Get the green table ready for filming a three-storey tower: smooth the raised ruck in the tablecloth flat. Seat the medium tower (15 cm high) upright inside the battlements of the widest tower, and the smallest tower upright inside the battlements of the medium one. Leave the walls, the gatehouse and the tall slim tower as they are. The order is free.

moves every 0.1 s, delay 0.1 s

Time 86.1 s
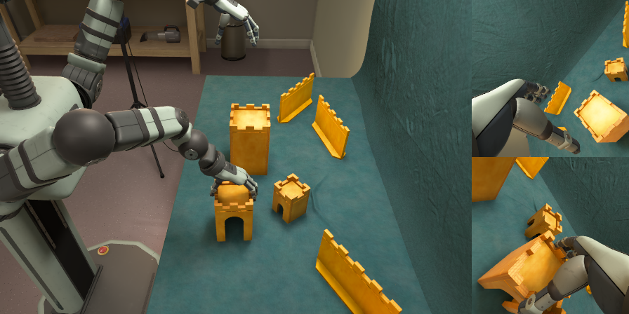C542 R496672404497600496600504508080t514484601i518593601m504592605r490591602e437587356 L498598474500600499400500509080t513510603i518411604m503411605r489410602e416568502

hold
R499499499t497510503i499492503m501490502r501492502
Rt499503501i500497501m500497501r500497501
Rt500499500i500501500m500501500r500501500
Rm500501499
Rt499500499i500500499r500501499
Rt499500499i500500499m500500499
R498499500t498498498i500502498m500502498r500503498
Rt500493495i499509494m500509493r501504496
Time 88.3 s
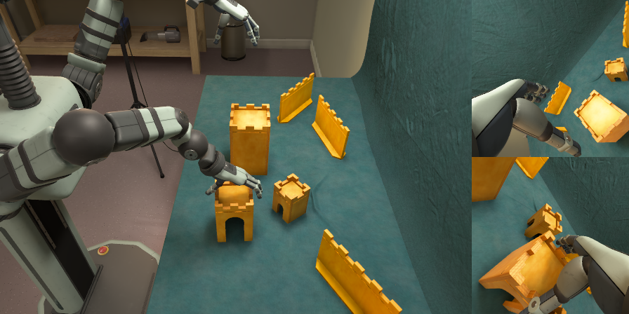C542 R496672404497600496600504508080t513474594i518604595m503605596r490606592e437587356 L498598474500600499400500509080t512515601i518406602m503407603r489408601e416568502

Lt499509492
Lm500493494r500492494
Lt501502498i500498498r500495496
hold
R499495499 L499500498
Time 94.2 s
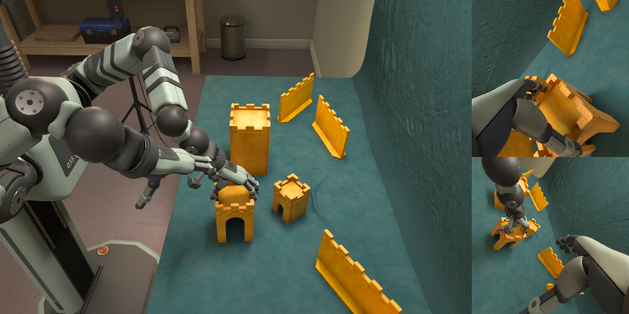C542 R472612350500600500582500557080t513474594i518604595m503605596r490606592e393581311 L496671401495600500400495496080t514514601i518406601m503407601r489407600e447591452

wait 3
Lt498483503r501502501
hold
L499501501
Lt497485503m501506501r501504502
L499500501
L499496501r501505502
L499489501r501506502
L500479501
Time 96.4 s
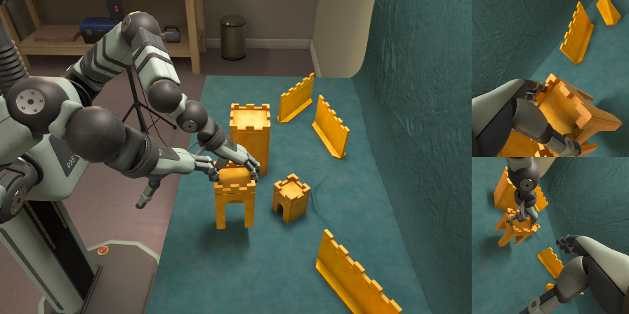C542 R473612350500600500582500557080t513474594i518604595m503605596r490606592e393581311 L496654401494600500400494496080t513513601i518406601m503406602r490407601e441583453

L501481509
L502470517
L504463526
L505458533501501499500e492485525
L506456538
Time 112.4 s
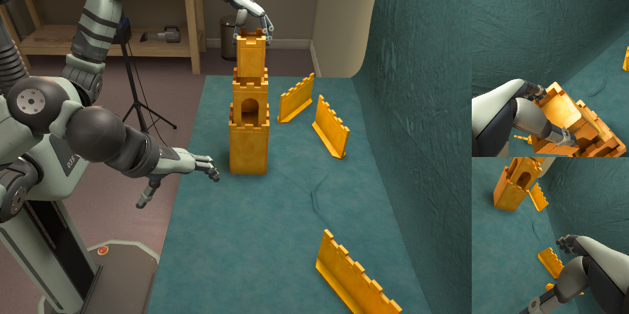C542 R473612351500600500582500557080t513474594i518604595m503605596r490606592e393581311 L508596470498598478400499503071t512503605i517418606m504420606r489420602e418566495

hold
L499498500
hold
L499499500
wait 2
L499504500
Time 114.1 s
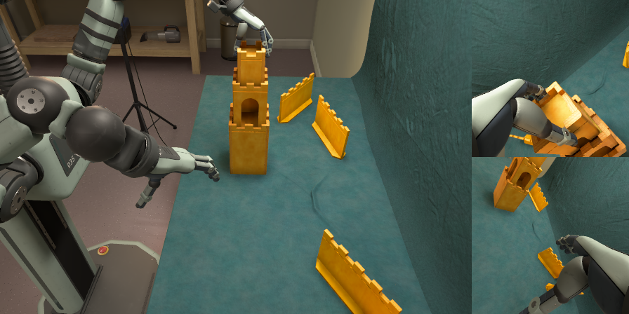C542 R473612351500600500582500557080t513474594i518604595m503605596r490606592e393581311 L508604470499598478400499503071t513503605i518418606m504420606r489420603e418568500

hold
Lt500479502i499508502m500508500r500504500
Lt500493501i500503501m500503500r500501500
Lt500500501i500499500m500499500r500499500
Lt500499500
Lt500499500i500499500m500498500r500499500
Li500499500r500499500
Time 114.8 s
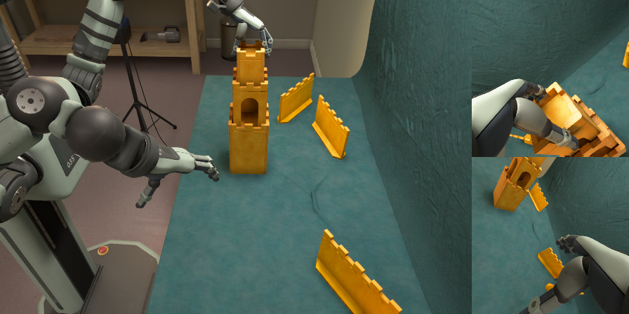C542 R473612351500600500582500557080t513474594i518604595m503605596r490606592e394581311 L508604470499598478400499503076t513507604i517416606m503419606r489419603e418568500

Lt500501500i500497499m500497500r500497500
Lt500506497i500490495m500491499r500491499
Lt500508497i500486493m500489498r500489498
Lt500507497i501487493
Lt500502499i500494497
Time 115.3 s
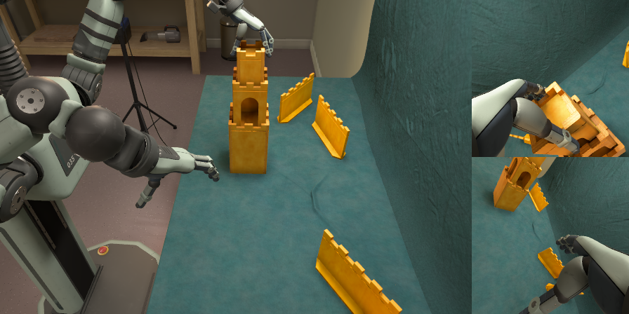C542 R473612351500600500582500557080t513474594i518604595m503605596r490606592e393581311 L508605470498598478400499503080t513511602i517410604m503412605r489412602e418568500

Li500499499
Li500502501
Li500502500
hold
hold
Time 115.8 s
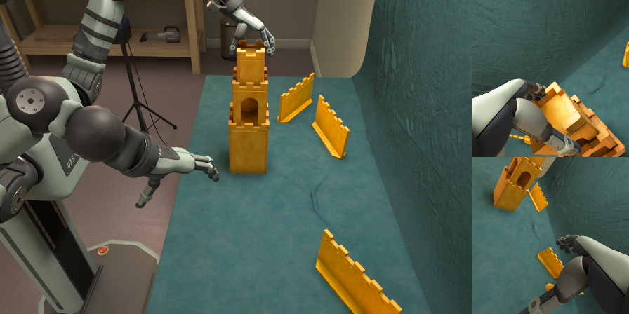C542 R473612351500600500582500557080t513474594i518604595m503605596r490606592e393581311 L508605470498598478400499503080t513513602i517408603m503407604r489408601e418568500

L499492500
L499484500
L499479500
L499479499
L498484494
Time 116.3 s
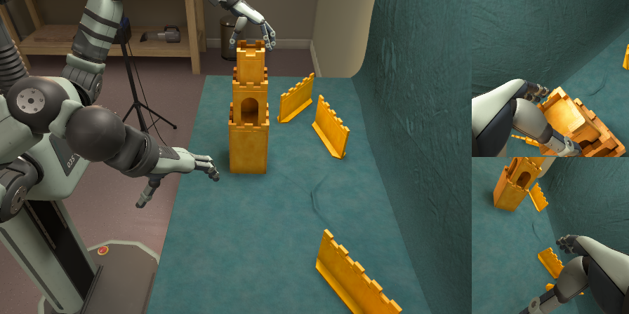C542 R473612351500600500582500557080t513474594i518604595m503605596r490606592e393581311 L508599470498598478400499503080t513513602i517411604m503407604r489408601e418567497

L497492488
L497501478
L498509470
L499517462501499499500
L501522457502498498500
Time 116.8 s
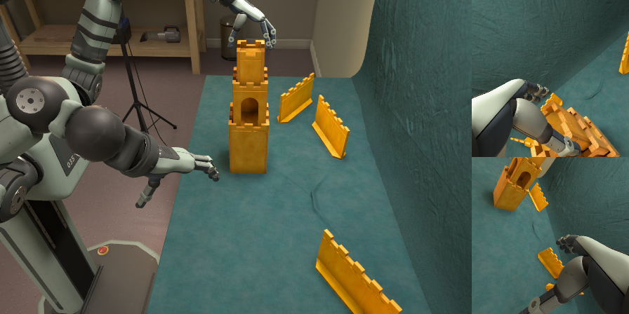C542 R472612351500600500582500557080t513474594i518604595m503605596r490606592e393581311 L508597461498598478400499503080t513513602i517411604m503407604r489408601e419565492

L503527455503498498500
L505531456503498498500
L508534460502497498500
L510536463502497498500
L513538466503497498500
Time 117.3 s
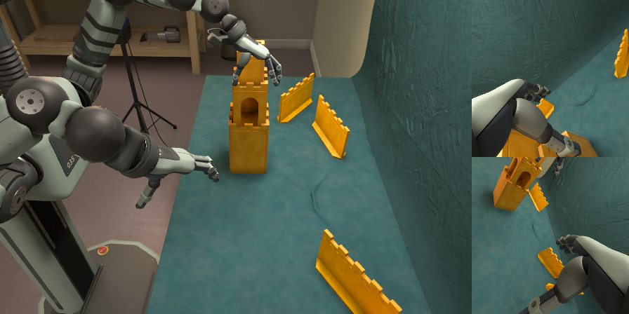C542 R473612350500600500582500557080t513474594i518604595m503605596r490606592e393581311 L511612439502599484400502498080t513513602i517411604m503407604r489407601e425567482

L514538469503497498500
L515539473503497497500
L517540477504496497500
L518542480504496497500
L518543482503497497500
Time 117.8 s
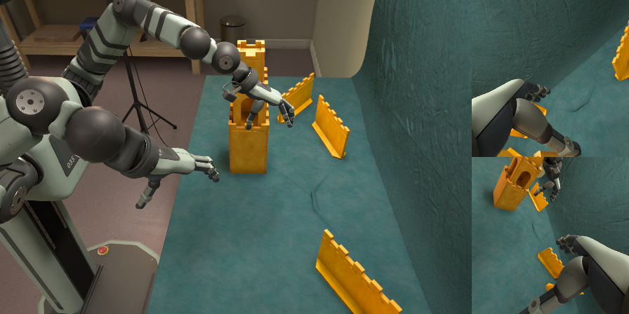C542 R473612350500600500582500557080t513474594i518604595m503605596r490606592e393581311 L520633423507599490400506492080t513513601i517411604m503407604r489407601e436575466

L518544486503497498500
L518544489503497498500
L517545490503497497500
L516546493503497497500
L516547497503497498500
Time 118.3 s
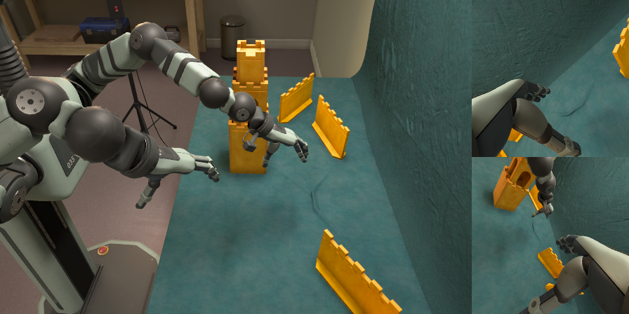C542 R473612350500600500582500557080t513474594i518604595m503605596r490606592e393581311 L531656415511599497401510487080t513513601i517411604m503407604r489407601e446591451

L516547500502498498500
L515547502502499498500
L513546504501499498500
L509543504
L506537505
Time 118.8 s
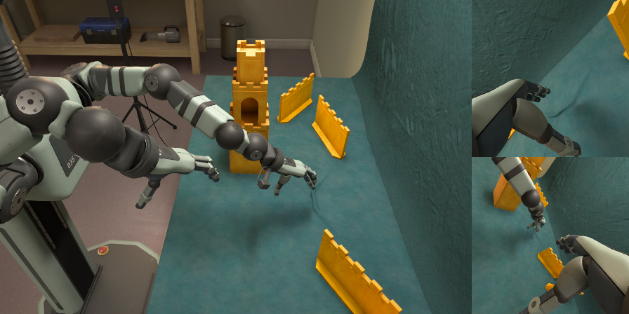C542 R473612350500600500582500557080t513474594i518604595m503605596r490606592e393581311 L540682415513599502402513483080t513513601i517411604m503407604r489407601e452613442

L504528505
L502518506
L500508505
L499502503
hold
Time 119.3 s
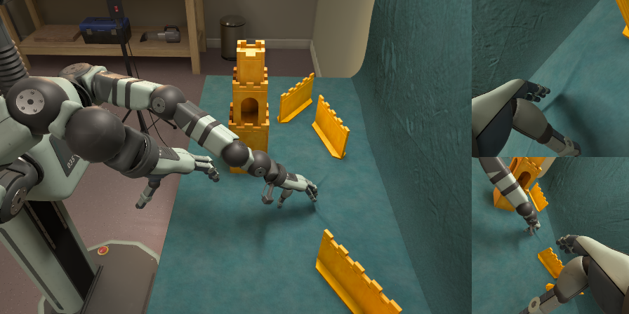C542 R473612350500600500582500557080t513474594i518604595m503605596r490606592e393581311 L543695417514599502402514483080t513513601i517410604m503407604r489407601e453625441

hold
hold
Lt515491503i501491496m500498500r500499500
Lt539469499i502485492m500488497r500494498
Lt551442486i504478486m500475491r499487495
Lt536423468i504479484m500472487r497481490
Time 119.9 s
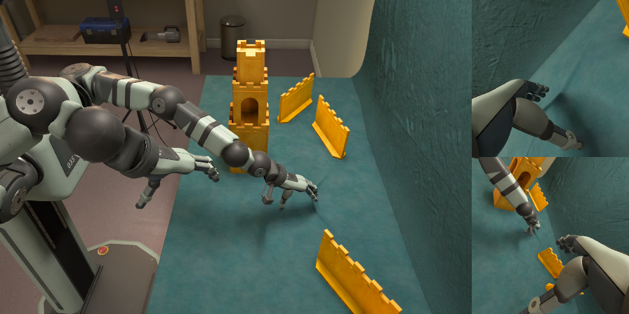C542 R473612350500600500582500557080t513474594i518604595m503605596r490606592e393581311 L543696417514599502402514483080t527506604i518403601m503404604r489406600e453626441

Lt502425461i503482484r496477483
Lm500489491
Lm500494494
Lt489492497i501497496m500495496
L499500502t493496499
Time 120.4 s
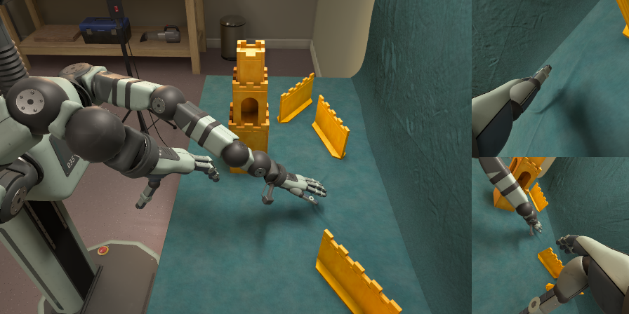C542 R473612350500600500582500557080t513474594i518604595m503605596r490606592e393581311 L543696417514599502402514483026t553417564i522382584m503375589r485380583e453626441

L498506501m501498498
L498515501
L497524501
L497529501t501500500
L496527501
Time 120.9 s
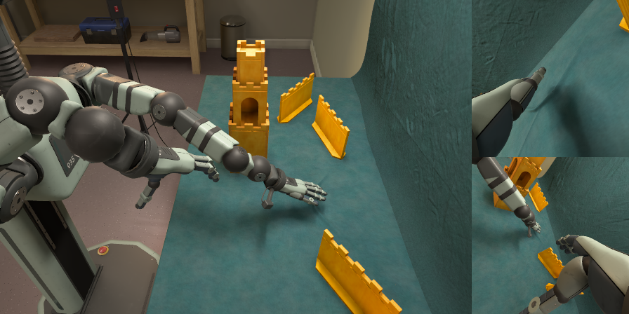C542 R472612350500600500582500557080t513474594i518604595m503605596r490606592e393581311 L543702418514599502402514483024t547413563i522382584m504371585r485379582e453631440

L495522502
L490514503t498499500
L484507503t497499500e507486509
L480503504e509478513
L478501504i500498497m499501501e508479512
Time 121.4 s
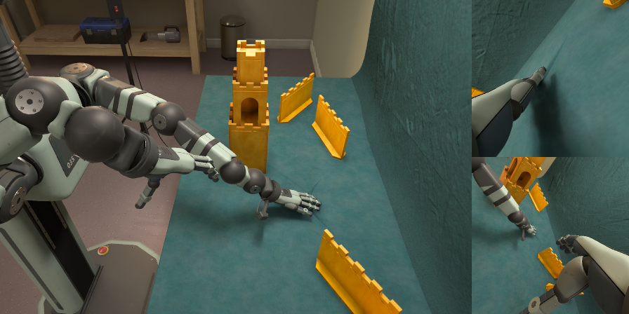C542 R472611350500600500582500557080t513474594i518604595m503605596r490606592e393580311 L539712418514599502403515483025t547413563i522381583m504370584r485379582e452636441

L477500503t501500500m499502502
L476500503m499503503
L477499503500499501500i499499498
L479496503t501500500i499499497m499502503
L481487503i500499497
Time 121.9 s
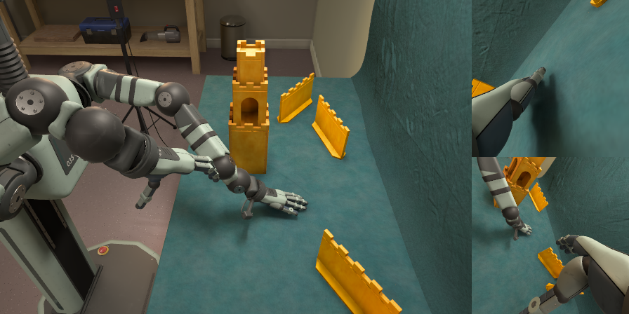C542 R472612350500600500582500557080t513474594i518604595m503605596r490606592e393580311 L529712418514599503402515483025t546413563i523380582m504370584r485378582e455625447

L484477503i500500499m499502503
L487466503t499500500m500501501
L488459503
L491457502i500500499m500499499
L493460502
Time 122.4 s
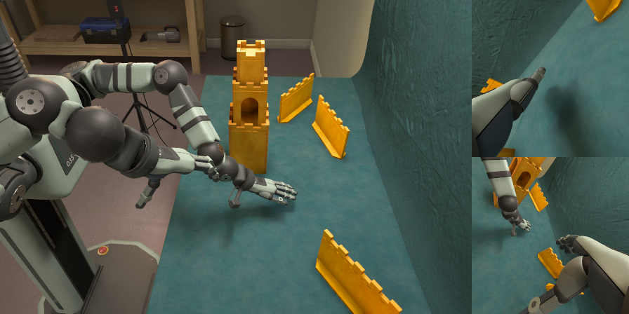C542 R473612350500600500582500557080t513474594i518604595m503605596r490606592e393580311 L521699419514599503402514483023t546413563i522382584m503372587r485379582e454610451

L495469501i500500499
L496479501i500499499
L498489501i501497496
hold
hold
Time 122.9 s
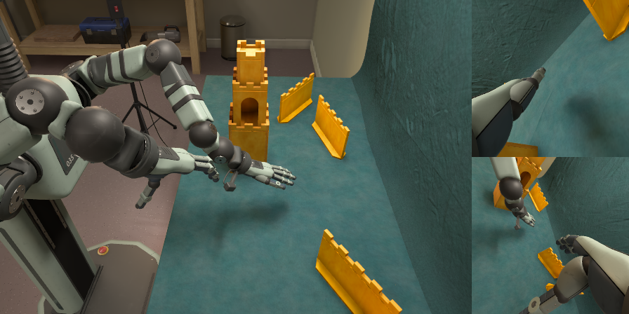C542 R472612350500600500582500557080t513474594i518604595m503605596r490606592e393580311 L519685419514599503402514483023t546413563i522383586m503371585r485379582e452600453

hold
hold
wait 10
Li500497497
hold
hold
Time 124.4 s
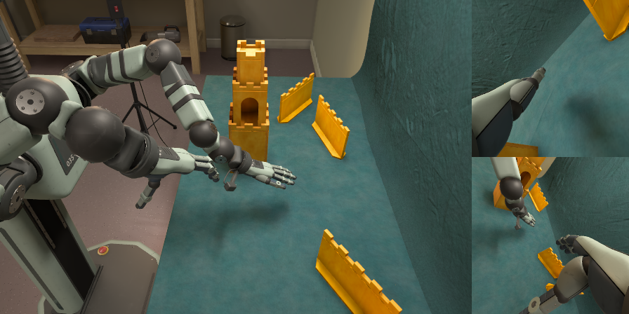C542 R473612350500600500582500557080t513474594i518604595m503605596r490606592e393580311 L519685419514599503402514483024t546413563i522382584m503371585r485379582e452600453

hold
Li500499499
done
